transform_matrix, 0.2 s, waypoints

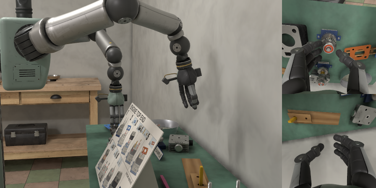R 648 -349 266, 26 -3 -96, 27 96 4, 25, tips 0 -23 145, 23 21 147, 0 20 147, -23 21 147. L 439 -17 127, 1 0 -100, 20 98 0, 38, tips 0 28 145, 23 -26 146, 0 -28 146, -23 -26 147. Base. Camera -10 -1405 512, 38 91 -17, 92 -38 1
right matrix: -0.925 0.272 0.265 0.648 0.274 0.961 -0.030 -0.349 -0.263 0.045 -0.964 0.266; gripper: 0.025; thumb: 0.000 -0.023 0.145; index: 0.023 0.021 0.147; middle: 0.000 0.020 0.147; ring: -0.023 0.021 0.147
left matrix: -0.980 0.200 0.009 0.439 0.200 0.980 -0.004 -0.017 -0.009 -0.003 -1.000 0.127; gripper: 0.038; thumb: 0.000 0.028 0.145; index: 0.023 -0.026 0.146; middle: 0.000 -0.028 0.146; ring: -0.023 -0.026 0.147
base: 0.000 0.000 0.000

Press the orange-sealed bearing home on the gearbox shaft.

right matrix: -0.925 0.272 0.265 0.648 0.274 0.961 -0.030 -0.349 -0.262 0.045 -0.964 0.266; thumb: 0.000 -0.023 0.144; index: 0.023 0.020 0.147; ring: -0.023 0.020 0.147
left matrix: -0.980 0.201 0.009 0.439 0.200 0.980 -0.004 -0.017 -0.009 -0.003 -1.000 0.131; middle: 0.000 -0.027 0.147
